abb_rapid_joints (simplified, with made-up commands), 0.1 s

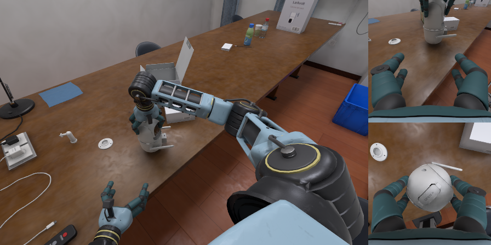R joints 49 47 -45 95 -129 93 -36, 557 -302 146, 26 -10 -96, -37 -93 0, 71, tips 19 -44 131, 19 43 131, -19 44 132, -19 -46 132. L joints -15 2 -37 110 -160 28 -119, 412 -106 89, 63 -71 -31, -75 -67 0, 96, tips 19 56 131, 19 -56 131, -19 -56 131, -19 56 131. Torso joints 683. Camera 112 -60 636, 51 -50 -70, -71 -71 0
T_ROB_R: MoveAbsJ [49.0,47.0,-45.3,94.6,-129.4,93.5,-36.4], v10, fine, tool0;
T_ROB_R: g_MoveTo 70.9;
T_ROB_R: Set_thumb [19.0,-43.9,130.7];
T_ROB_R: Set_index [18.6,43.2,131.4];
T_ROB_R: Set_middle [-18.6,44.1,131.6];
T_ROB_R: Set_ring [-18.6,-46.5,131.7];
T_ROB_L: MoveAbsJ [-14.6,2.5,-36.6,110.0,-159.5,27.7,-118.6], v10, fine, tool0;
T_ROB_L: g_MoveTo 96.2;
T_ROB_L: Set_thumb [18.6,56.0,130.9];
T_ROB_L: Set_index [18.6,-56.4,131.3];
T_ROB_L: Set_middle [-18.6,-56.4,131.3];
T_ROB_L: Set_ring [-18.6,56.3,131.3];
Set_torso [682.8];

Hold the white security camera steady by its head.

T_ROB_R: MoveAbsJ [49.5,44.0,-45.5,95.2,-132.9,98.6,-22.6], v150, fine, tool0;
T_ROB_R: g_MoveTo 56.0;
T_ROB_R: Set_thumb [18.7,-12.6,125.5];
T_ROB_R: Set_index [18.6,-5.4,116.4];
T_ROB_R: Set_middle [-18.6,-3.9,118.0];
T_ROB_R: Set_ring [-18.6,4.0,118.4];
T_ROB_L: MoveAbsJ [-13.9,2.7,-36.2,109.3,-157.0,27.8,-120.7], v30, fine, tool0;
T_ROB_L: g_MoveTo 96.5;
T_ROB_L: Set_thumb [18.6,56.2,130.9];
T_ROB_L: Set_index [18.6,-56.4,130.6];
T_ROB_L: Set_middle [-18.6,-56.4,130.6];
T_ROB_L: Set_ring [-18.6,56.4,130.6];
